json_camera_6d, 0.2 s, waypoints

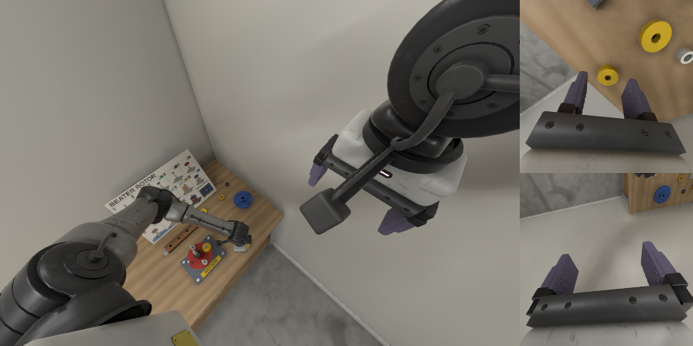R 126 29 242, 0 55 83, -74 -56 37, 94. L -84 338 850, 0 56 83, -4 -83 56, 52. Base. Camera 961, 0 -55 -83
{"right": {"position": [0.126, 0.029, 0.242], "rotation": [-0.669, 0.619, -0.412, -0.744, -0.556, 0.371], "gripper": 0.094}, "left": {"position": [-0.084, 0.338, 0.850], "rotation": [-0.999, 0.028, -0.024, -0.036, -0.830, 0.557], "gripper": 0.052}, "base": [0.000, 0.000, 0.000]}

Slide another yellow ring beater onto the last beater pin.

{"right": {"position": [0.126, 0.029, 0.243], "rotation": [-0.668, 0.619, -0.412, -0.744, -0.557, 0.370], "gripper": 0.094}, "left": {"position": [-0.082, 0.342, 0.867], "rotation": [-0.998, 0.045, -0.033, -0.056, -0.831, 0.553], "gripper": 0.052}, "base": [0.000, 0.000, 0.000]}
